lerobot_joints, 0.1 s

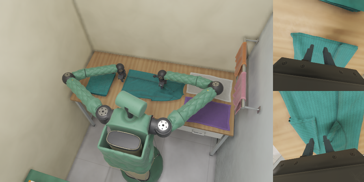R joints 98 43 -107 122 -92 77 -11, 630 -119 941, 0 0 -100, 100 0 0, 32. L joints 93 64 -103 123 85 -80 -32, 637 311 931, 0 0 -100, 100 -1 0, 32. Torso joints 673. Base. Camera -510 -339 2698, 49 22 -84, 27 -96 -10
{"right_j1.pos": 97.5, "right_j2.pos": 43.4, "right_j3.pos": -107.0, "right_j4.pos": 122.3, "right_j5.pos": -92.3, "right_j6.pos": 77.1, "right_j7.pos": -11.4, "right_grip.pos": 29, "left_j1.pos": 93.3, "left_j2.pos": 63.9, "left_j3.pos": -103.4, "left_j4.pos": 122.6, "left_j5.pos": 85.1, "left_j6.pos": -80.1, "left_j7.pos": -31.6, "left_grip.pos": 30, "t1.pos": 673.1, "forward.pos": 0.0, "left.pos": 0.0, "turn_left.pos": 0.0}

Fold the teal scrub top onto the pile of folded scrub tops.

{"right_j1.pos": 97.8, "right_j2.pos": 39.2, "right_j3.pos": -106.5, "right_j4.pos": 121.2, "right_j5.pos": -91.4, "right_j6.pos": 77.0, "right_j7.pos": -8.4, "right_grip.pos": 29, "left_j1.pos": 93.3, "left_j2.pos": 67.7, "left_j3.pos": -103.1, "left_j4.pos": 128.4, "left_j5.pos": 84.6, "left_j6.pos": -81.2, "left_j7.pos": -29.7, "left_grip.pos": 30, "t1.pos": 669.2, "forward.pos": 0.0, "left.pos": 0.0, "turn_left.pos": 0.0}
